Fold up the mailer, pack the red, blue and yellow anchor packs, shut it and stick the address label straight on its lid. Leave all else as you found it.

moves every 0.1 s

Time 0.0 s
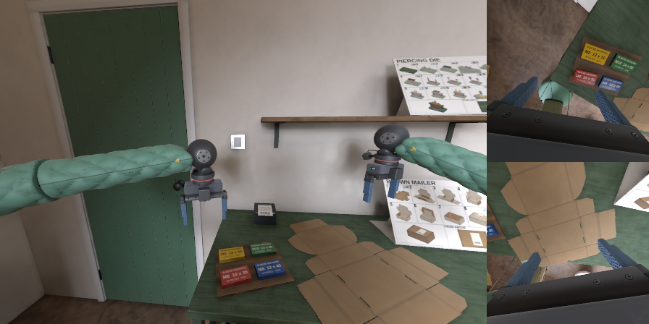C512 R623566388500600500596500528110e686561291 L470576371500600500596500527110e357537317 E484512

R500499498 L499499499
E490506
E465521
E432541
E401559
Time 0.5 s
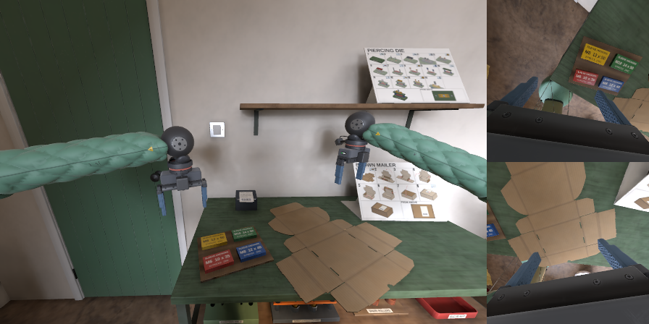C518 R596564405500600500590500543110e673559319 L448574364500600500591500542110e345535293 E475517

L500498498 E384569
E384568
E406556
E440536
hold
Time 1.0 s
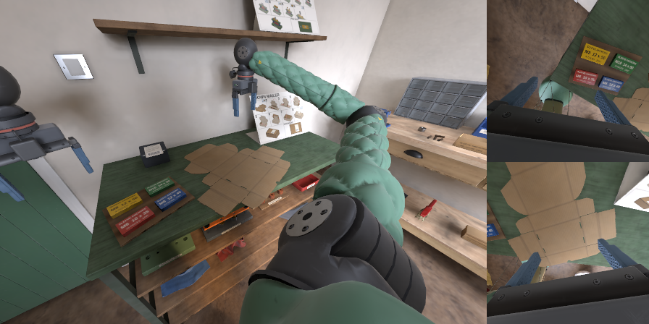C535 R500558430500600500559500581110e609553391 L390568323500600500559500581110e333529211 E446534

hold
hold
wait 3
L500499498
Re496505503
R501499498e499495500 Le500500505
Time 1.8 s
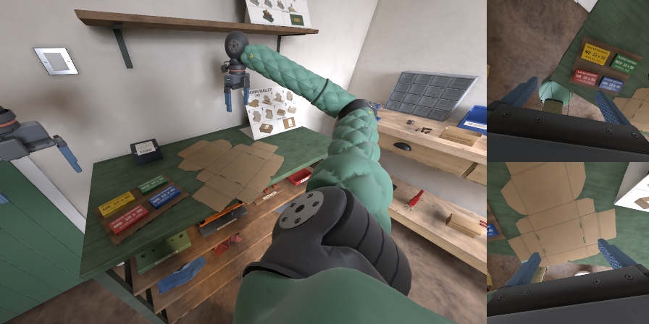C536 R495558430500600500557500582110e606552394 L387568320500600500557500582110e334529207 E445535

Re503486498 L501499498e499498505
R502500497e504481497 L501500498e499497505
Re505476496 Le499495505
Re503476497 Le499494505
Re502479499 Le498494505
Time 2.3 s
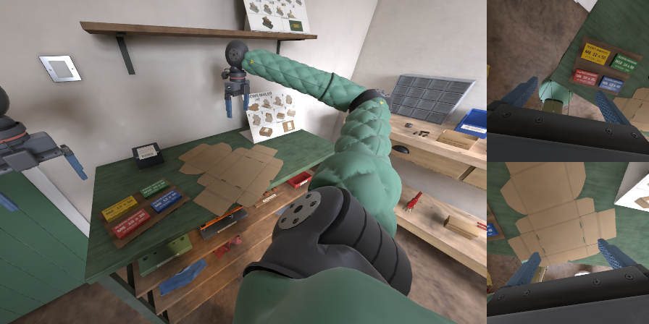C536 R495564430500600500557500582110e610542389 L388574320500600500558500582110e333531207 E445535

Re501478499 Le498493505
Re500477500 Le498492505
R501498499e500478500 Le499493505
Re498484502 L500498498e499494505
R501498498e497490503 Le499495505
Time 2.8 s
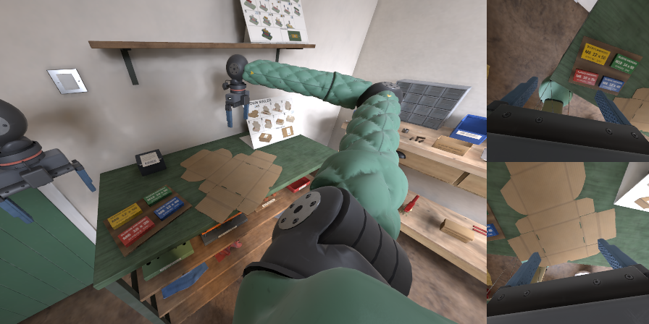C536 R495575430500600500557500582110e613538387 L388586320500600500558500582110e332538207 E445535

Re496495504
hold
hold
hold
hold
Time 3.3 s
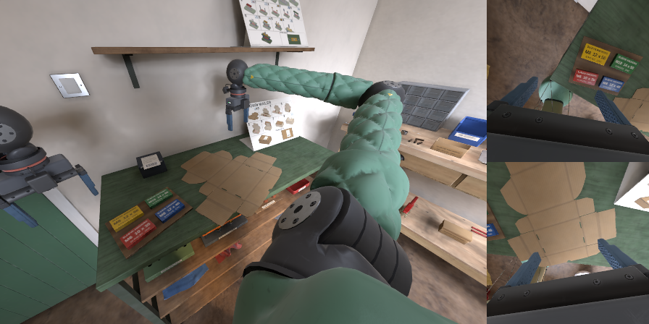C536 R495578430500600500557500582110e614537386 L387588320500600500557500582110e332540207 E445535

hold
hold
B499497499
B496491498
B493485497
B491479496
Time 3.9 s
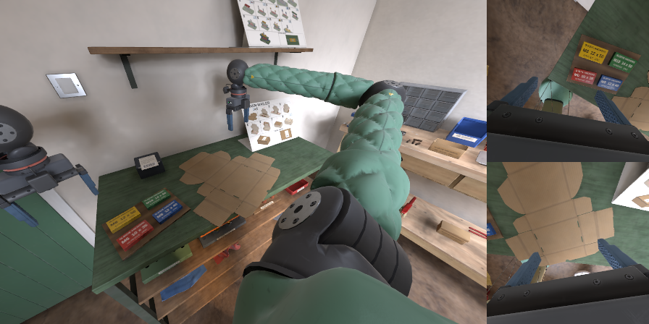C536 R496578430500600500557500582110e615537386 L388588321500600500557500582110e333539208 E445535

B489473494
B486467493
R500498498 B483463491
B482459490
B480455489
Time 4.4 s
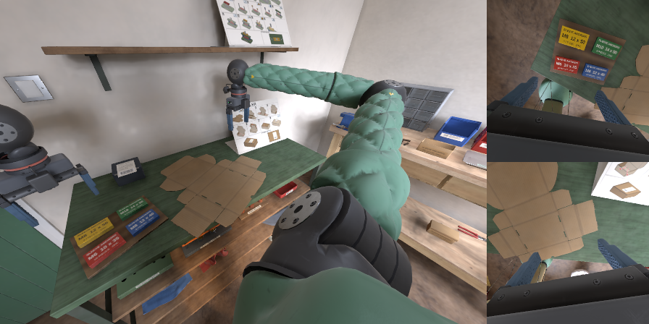C536 R496578430500600500557500582110e615537386 L388588320500600500558500582110e332539207 E445535

B479452489
B478449489
B477447488
B478449488
B477448488
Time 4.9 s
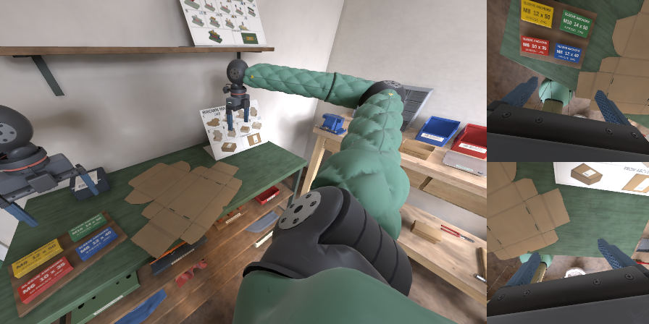C536 R496578430500600500557500582110e614537386 L388588320500600500558500582110e332539207 E445535

B478450489
B479452489
B480454489
B481456490
B484463491
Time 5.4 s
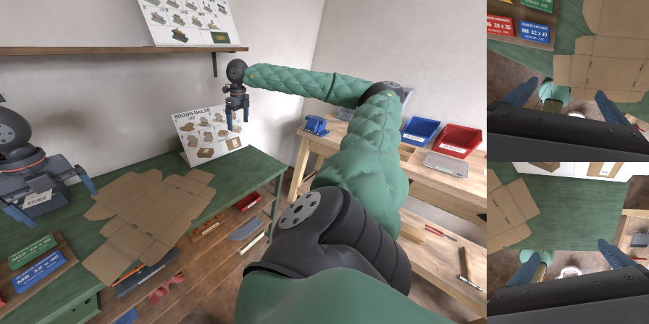C536 R495578429500600499557500582110e613538386 L387588320500600500557500582110e331540206 E445535

B485466492
B488472494
B490477495
B493484496
B496490497
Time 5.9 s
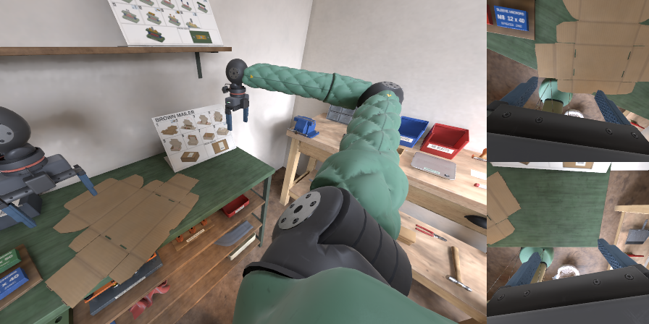C536 R495578429500600500557500582110e613538386 L387588320500600500557500582110e331540206 E445535

hold
hold
B500499500
B499498500
B498497500
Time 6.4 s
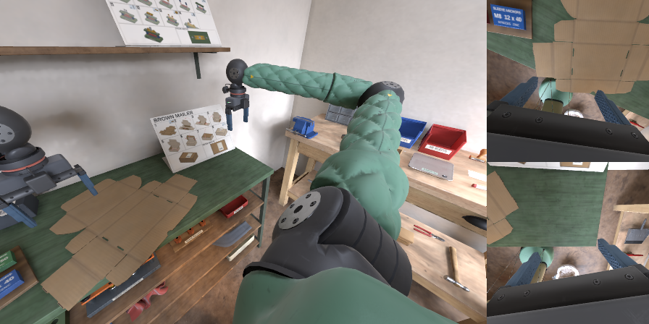C536 R495578429500600500557500582110e614537386 L388588320500600500557500582110e332540207 E445535

B498496500
B498495499
B498495499
B497494499
B497493499
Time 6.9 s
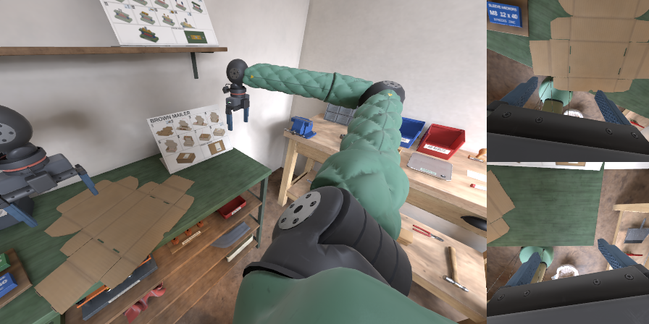C536 R495578430500600500557500582110e614537386 L387588320500600500558500582110e332540207 E445535

B497492498
B497492498
B496491498
B496491498
B496490498
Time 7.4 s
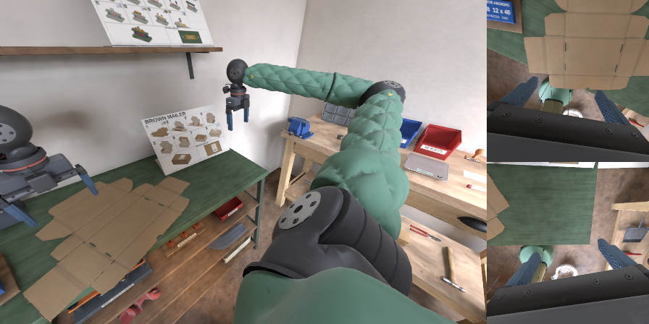C536 R496578430500600500557500582110e615537386 L388588320500600500558500582110e332540207 E445535

B496490497
B496490497
B495490498
B495490498
B495490497
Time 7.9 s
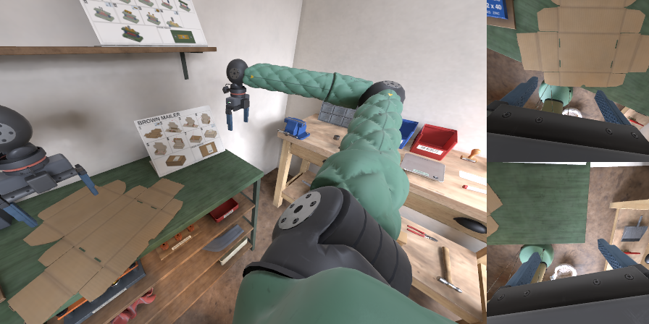C536 R495578429500600500557500582110e614537386 L388588320500600500557500582110e332540207 E445535

B496490497
B496490498
B496490498
B496490498
B496490498
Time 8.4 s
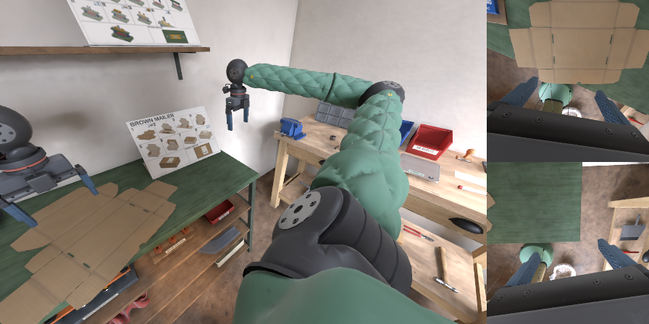C536 R495578429500600500557500582110e614537386 L387588320500600500557500582110e332540207 E445535

B496491498
B497492498
B497493498
B497494499
B497494499
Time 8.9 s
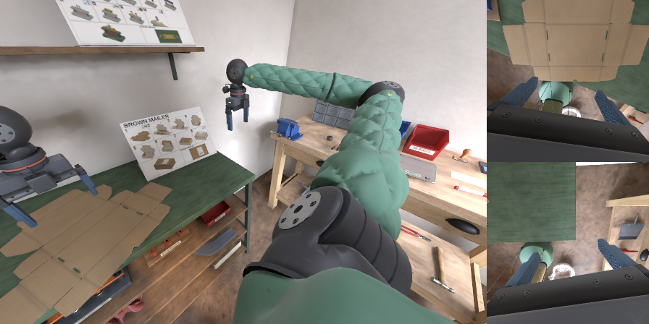C536 R495578429500600500557500582110e614537386 L387588320500600500558500582110e332540207 E445535

B498494499
L501498499 B498495499
B499497499
B499498499
B499498499
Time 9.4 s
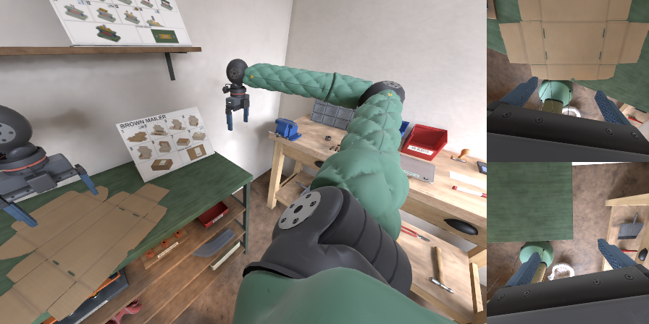C536 R495578429500600500557500582110e613537386 L387588320500600500558500582110e332540207 E445535

hold
hold
hold
hold
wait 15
E502500
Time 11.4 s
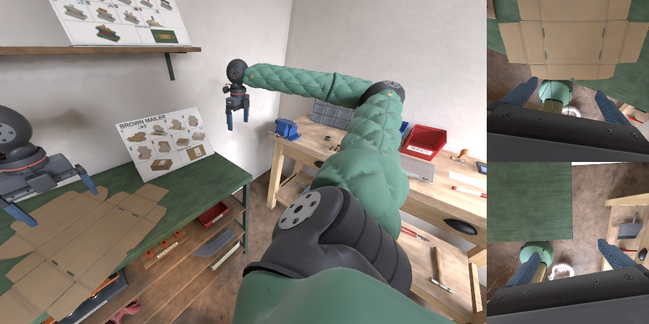C536 R495578429500600500557500582110e614537386 L388588320500600500557500582110e332539207 E445535

E519500
E548500
E583500
E614500
E635500
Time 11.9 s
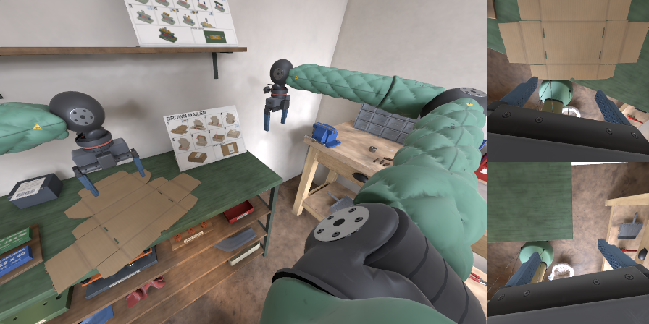C536 R550578423500600500577500563110e652537349 L416588348500600500578500563110e332539254 E461535

E642500
E636500
E615500
E581500
hold
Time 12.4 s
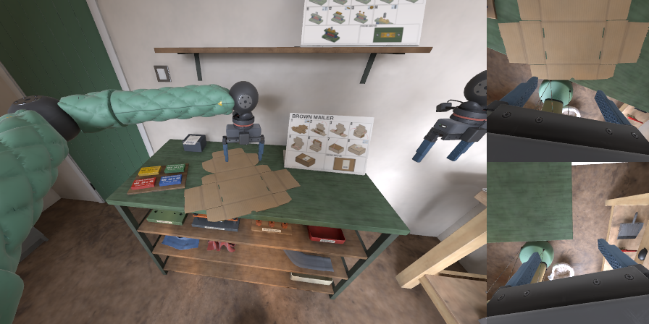C536 R658578353500600500600500503110e694537232 L506588375500600500600500502110e382539352 E499535

hold
hold
hold
hold
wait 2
R488502506 L490504507500499500500
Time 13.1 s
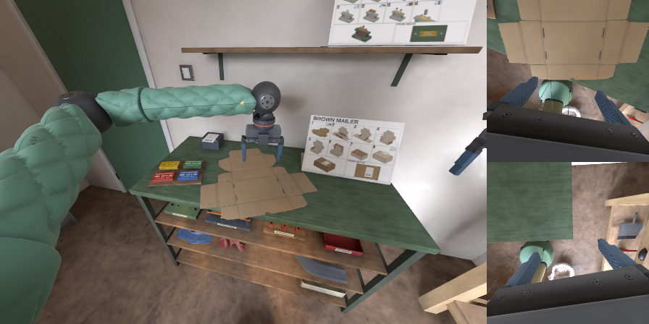C536 R667578341500600500600500496110e693537218 L517588374500600500600500495110e391539360 E503535

R476505515500499500500 L482509516500498499500
R471507520500498500500 L477512522500497499500
R470507521 L476512523500497499500
R468508521500498500500 L475513523501497500500
R465508521 L474514523501496500500
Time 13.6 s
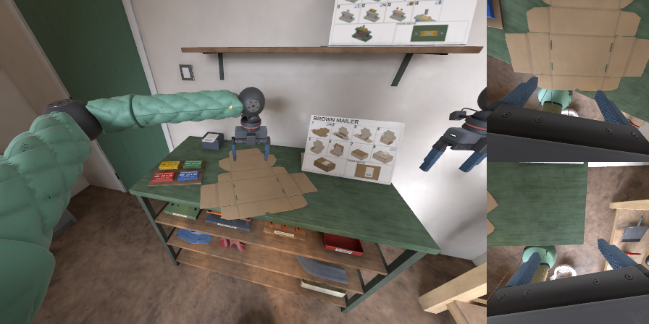C536 R653582351499600500600501498110e695566238 L506595384501600500600499500110e382545357 E503535

R462508523500498500500e486561560 L471514525500496499500
R458509527500498500500e484540559 L468516529500496499500
R456510529500498500500e484523555 L466518532501496499500
R453511532500497500500e482519555 L465521534501495499500
R450512534500497501500e478518558 L463523536501495499500
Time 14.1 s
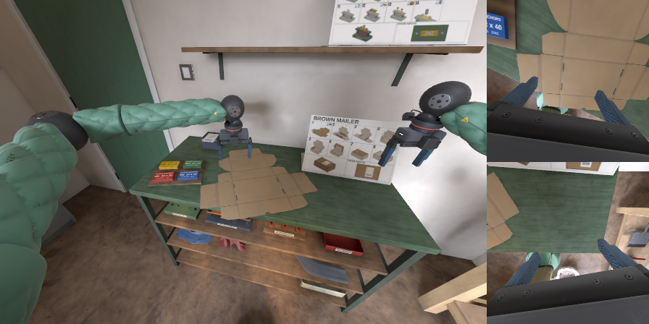C536 R632588366499600499600501502110e688584266 L490604401502600500600498508110e372551352 E503535

R447513536500497501500e476516558 L465532533500495499500
R447514537e477507554 L469541529500494499500
R446514537501498501500e479493550 L480550518500494500500
R446513536501497501500e480479548 L491554507501495500500
R447513536501497501500e479472548 L497540500501497500500
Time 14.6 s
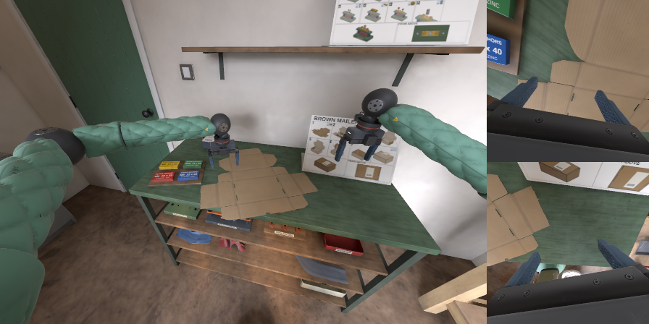C536 R605596385498600499600502507110e678583291 L478627413503600500598497518110e367562348 E503535

R448512536501497501500e476473548 L499515499
R449512536501498501500e469490549
R448513536501498501500e462504551
R447515536500497501500
R448514537
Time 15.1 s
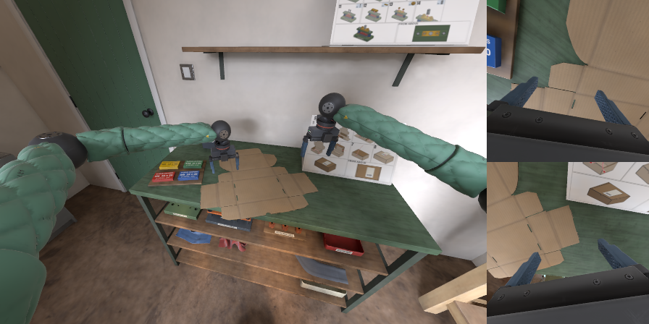C536 R578603405498600499599503511110e663578315 L478632413503600501598497519110e368564348 E503535

R446514538501497501500
R447514536
R452522533501497500500
R457532529501497500500
R471547519501497501500
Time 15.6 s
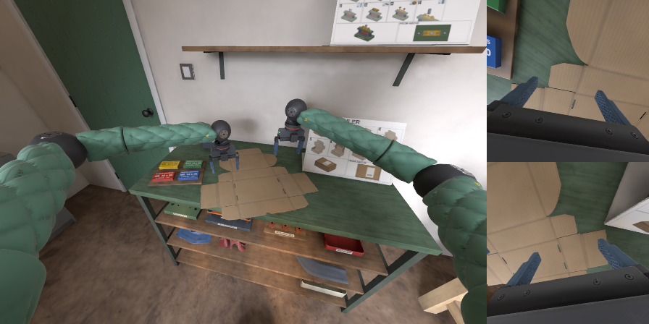C536 R552615423497600499599503517110e641583335 L479631412503600501598497519110e368564348 E503535

R487556508501498501500
R499543501
R502517499 L501498498
hold
hold
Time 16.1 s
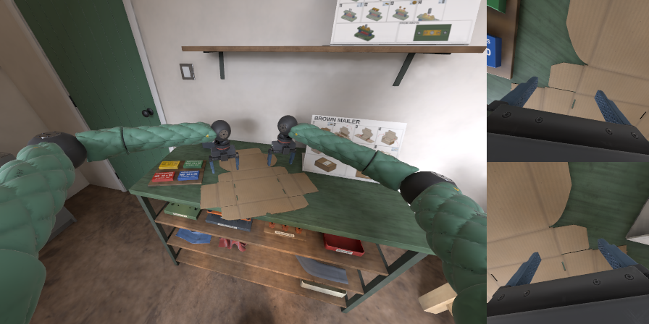C536 R549631425496600499598504518110e638590335 L479631412503600501598497519110e367564348 E503535

R500499499
hold
hold
hold
R500497498 L500497498
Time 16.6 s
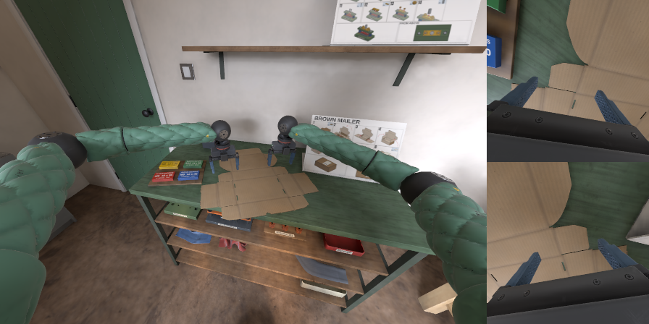C536 R549631425496600499598504518110e639590335 L479631412503600501598497519110e368564348 E503535

hold
L500498499
hold
R500506500 L501506500
R499522502 L503522503
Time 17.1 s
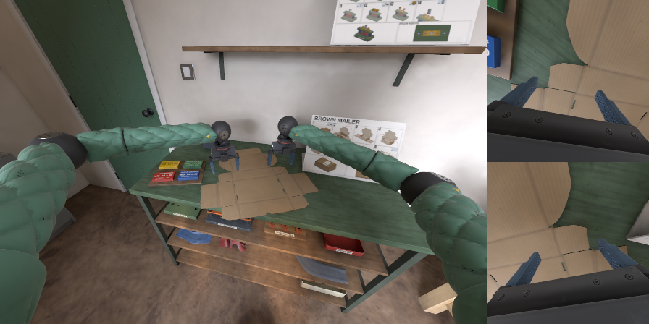C536 R549633426496600499598504518110e639590335 L479633412503600501598497519110e368564348 E503535

R498532503 L504532504e513516507
R498526502 L504526503
R498515500 L503514501
R499507498 L502507498
R498505497 L501504498
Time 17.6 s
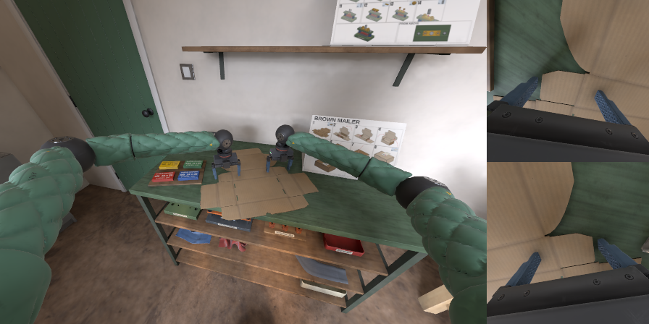C536 R548643427497600500598503519110e637595335 L480643414502600501598497518110e371568350 E503535

L501505498
R499505498499500501500
hold
hold
R496503496 L504503497
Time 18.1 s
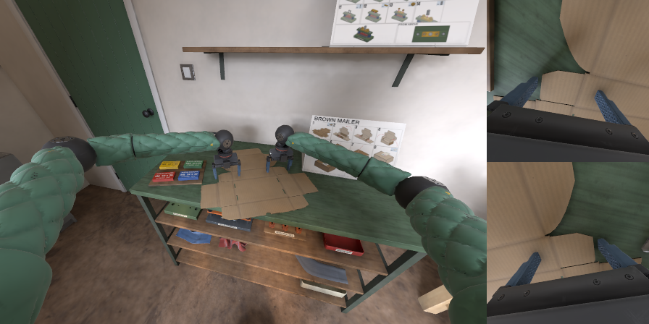C536 R548643427497600500598503519110e637595336 L480643415502600501598498518110e371568350 E503535

R493502494 L506501496
R493500493 L506500496
R495498495 L504498496
R497494496 L503494497500499499500
R497489497 L502489498
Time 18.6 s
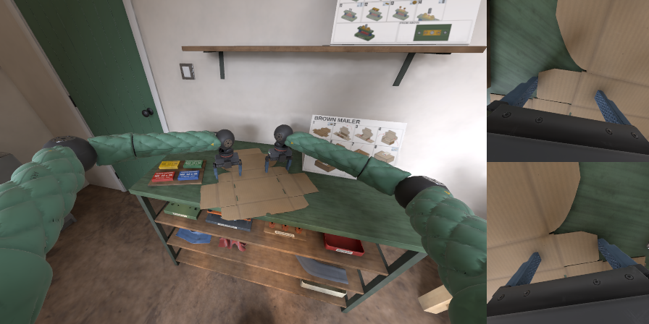C536 R546642425497600499598503519110e636594335 L482642413502600501598497519110e372568350 E503535

R497483497 L503483499
R495481497 L505481499
R492481498 L507481499
R490483498 L509483500
R488484497 L511484501
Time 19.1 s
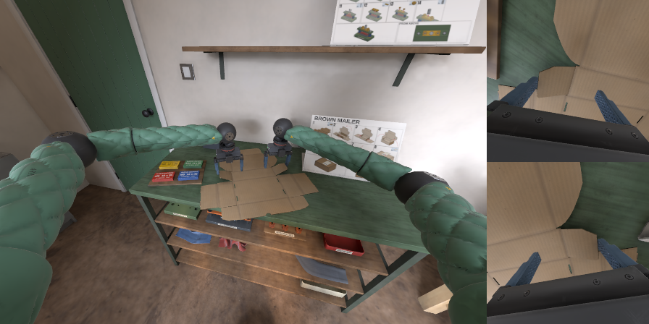C536 R544634425497600499598503518110e636591337 L484634413502600501598498519110e373565351 E503535

R487486496 L513485502
R485488496 L516487502
R483491496500500502480 L517490502501500497480
R483493496499500508500 L516493502502500491500
R483495496497499515460 L516495502503500485460
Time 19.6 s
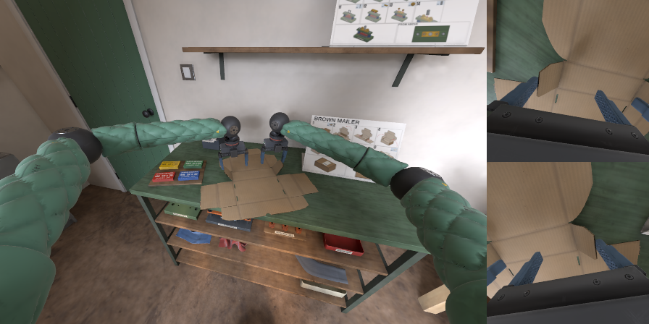C536 R538626425493600500598506518091e633589340 L490627416507600502598493519110e376563354 E503535

R481501495496499520500 L517500502503501480500
R480510495495500522474 L519505503503500478460
R482517496494500523500 L521514503504500477500
R485521497495500523500 L524521504505500475500
R487523498496500521496 L524532504504500475463e484544485
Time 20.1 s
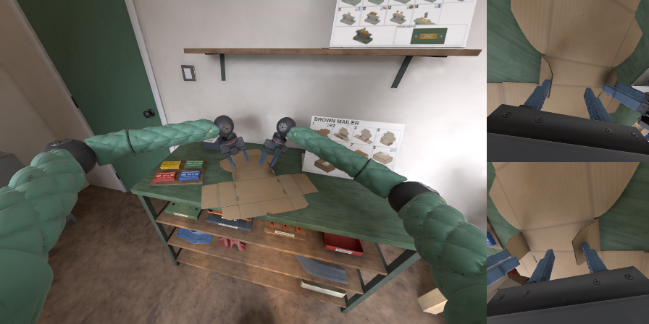C535 R530629424463593493591537518053e635600337 L498623418533594507593467518066e372570352 E503535

R487515498497500517500 L518538503504500479500
R487512495498500509500 L512519500504500485500
R491509492 L506510496
R495505493501500501500 L502505496
R499503497 L501502498
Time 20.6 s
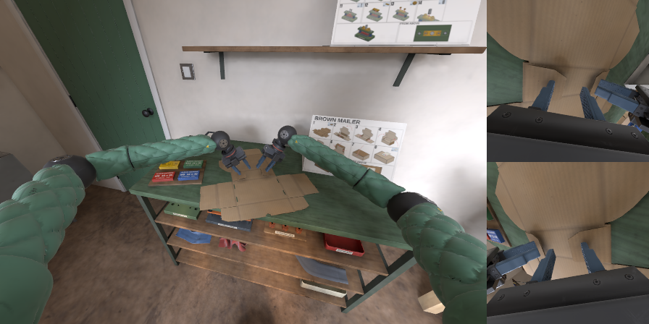C536 R525636421450586491584551516049e635608331 L503636417550586510584449516050e368582346 E503535

hold
hold
L501500500
hold
R500498499500500500510 L500498499500500500510
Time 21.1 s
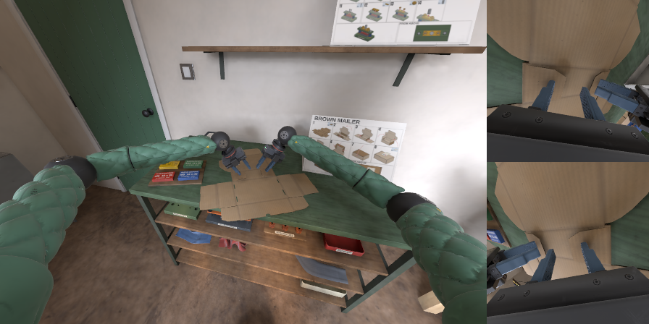C536 R525636421449586490584552516049e634608331 L503636417551586510584448516050e368582345 E503535

R505488500501500496500 L495488498500500504500
R513473501502500489535e495481512 L487473496498500511529
R521467503503500484500 L479467495497500516500
R527475503504500482535 L474475493497500518530
R530488492504500483500 L475489481497500517500
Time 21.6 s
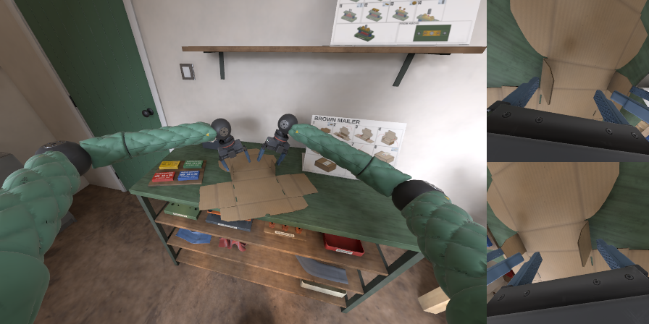C536 R534626423470595495594530518110e636598334 L494626415530595506593469518110e368571347 E503535

R531500472503500485500 L482500462497500515500
R532507457502500486500 L486507448497500514500e497489499
R532508452502500487500 L489508444497500514500
R528509452502500489500 L491508445497500512500
R525511452501500491500 L494511445498501509500
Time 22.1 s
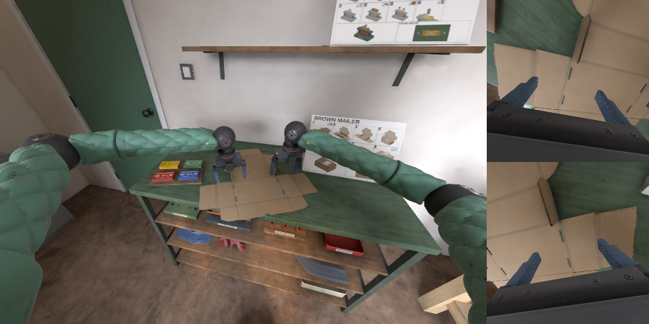C536 R548629403491600499598509518110e650593325 L488629392509600502598491519110e365564346 E503535

R520514452500500494500 L498514447498501506500
R516516451 L502516448499500503500
R513517450 L506518448e501511500
R512517450 L507518449e504511501
R508513461 L505513461
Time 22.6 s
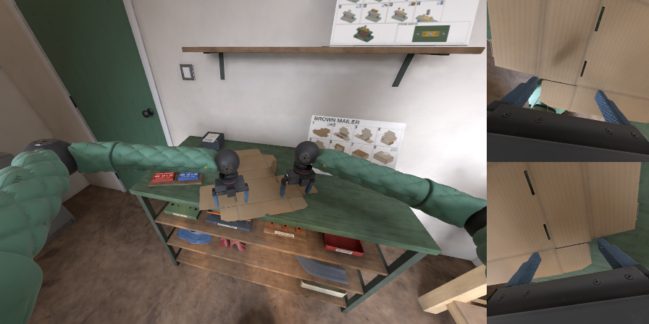C536 R557638378496600500598504518110e664595309 L489638365503600501598496519110e363568345 E503535

R503506482 L502505481
hold
R498499500 L499500500
hold
hold
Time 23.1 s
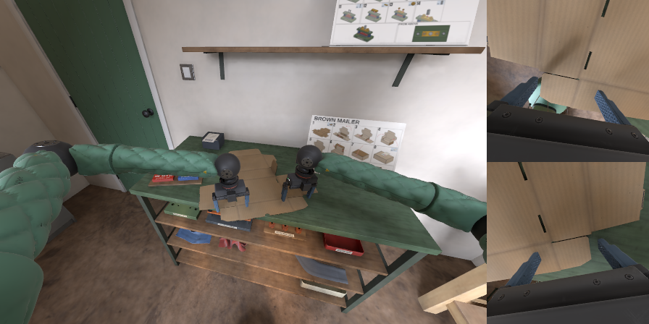C536 R558640374496600499598504518110e666596306 L490640361504600501598496519110e364569345 E503535

hold
R499497498 L499498498
hold
R498498499
hold
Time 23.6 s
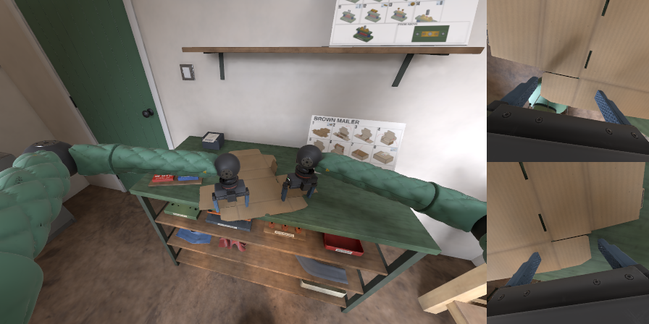C536 R558639374496600499598504518110e666595306 L489639361504600501598496519110e363569345 E503535

hold
R498498496 L498499495
R497499492 L497500491
R497504493500499499500 L498504492
R497508497 L499508497
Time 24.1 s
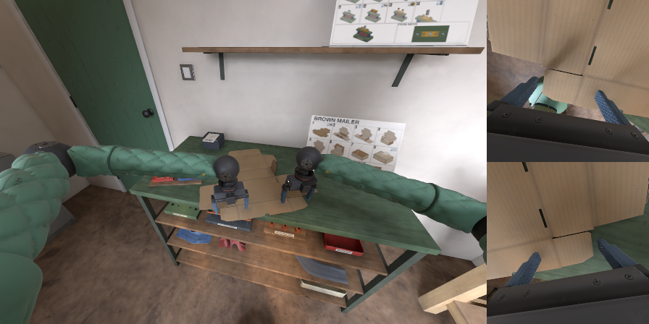C536 R557641372497600499598503519110e666596306 L489641359504600501598496519110e363570345 E503535

R498508499500500501500 L500508500500499499500
R498504499500500502500 L501505500500499498500
R495501498500500502500 L504502500
R492500497 L506500500
R493499498 L505498500
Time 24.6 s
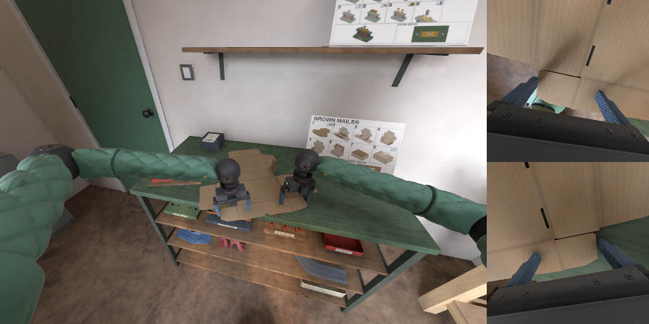C536 R555642372495600499598505519110e665597306 L491643359505600501598495520110e363572345 E503535

R496497499 L501496499
R496493499 L500491499
R496488498 L501487499
R495484498 L503484500
R494482498 L505483500
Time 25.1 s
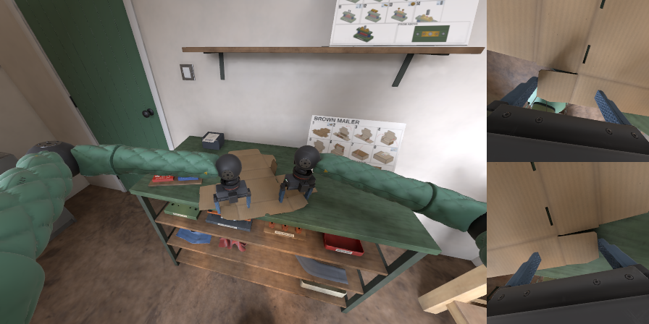C536 R555638371495600499598505519110e665596307 L491638359504600501598495520110e364570346 E503535

R492482498 L507483501
R490483497 L508483501
R488484497 L510484501
R486486497 L512485502
R484488496 L514488502
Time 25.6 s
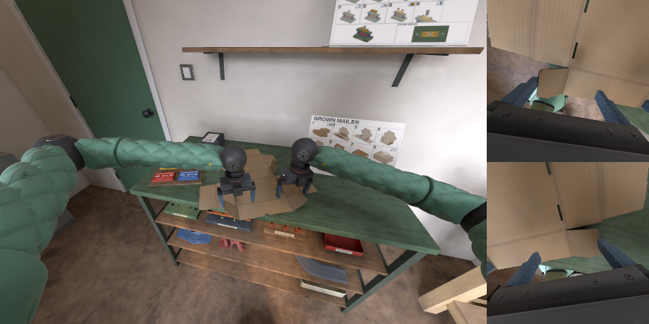C536 R550631371495600499598505519110e663594311 L496631360504600501598495520110e368566349 E503535

R483489496500500502480 L515490502501500498480e513497508
R485490497499500506500 L514491502502500494500e502502502
R486492496498500511460 L513491501502500488460e493507495
R486495495497500516500 L512494501503500484500e484515489
R484496496497500518465 L513496501504500482469
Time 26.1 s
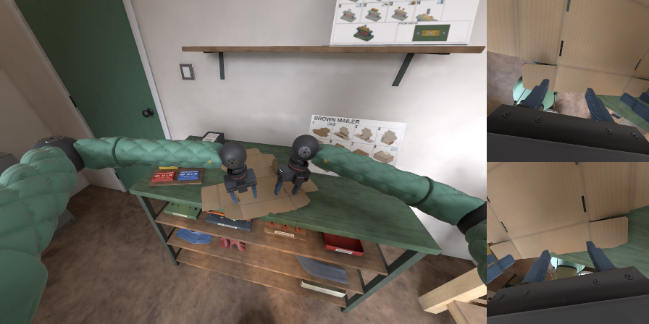C536 R542627369478597496596522519059e662596311 L504627361522598504596478519060e367567348 E503535

R484501496496500519500 L514502502504500481500
R484507496496500519496 L514507502504500481496
R485511497497500518500 L514511503503500482500
R486513498498500514500 L513513502503500485500
R489516498499500508500 L510516501502500491500
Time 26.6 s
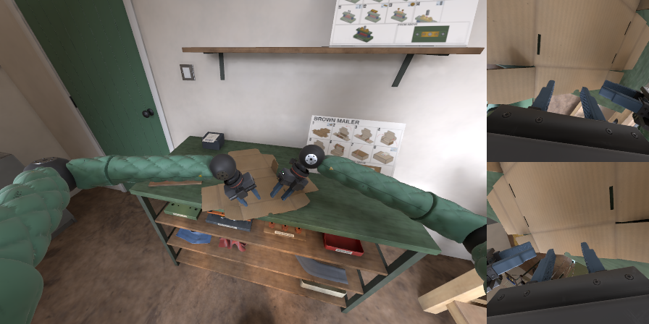C536 R535633368451586490585550517050e665605303 L511633363549586510585450517050e360581341 E503535

R492516497 L506516500
R496509498500500501500 L503510499
R498502499
hold
hold
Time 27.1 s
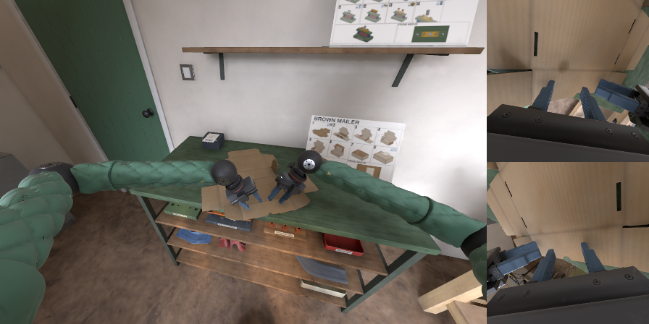C536 R534636367449586490584552517050e664609302 L512637363550586510584449517050e360585341 E503535

hold
hold
L499499500
hold
R499499499 L499499500
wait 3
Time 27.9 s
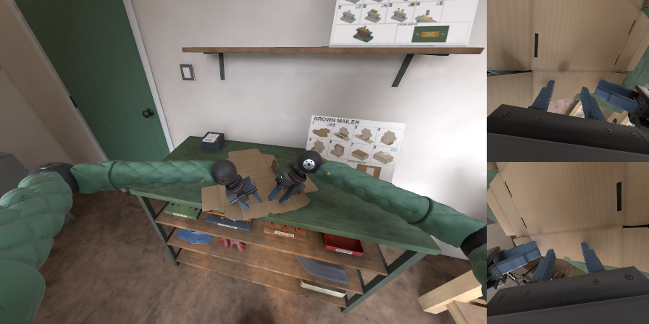C536 R534636367449586490584552517050e664609302 L512637364550586510584449517050e360585341 E503535

R508483501501500493510 L492482497499500506510
R516468503503500486535 L483468496498500513535e505466511
R523467504504500483500 L475467494497500517500
R527480506503500483533 L471480495496500518533
R526491521502500485500 L468490509497500515500
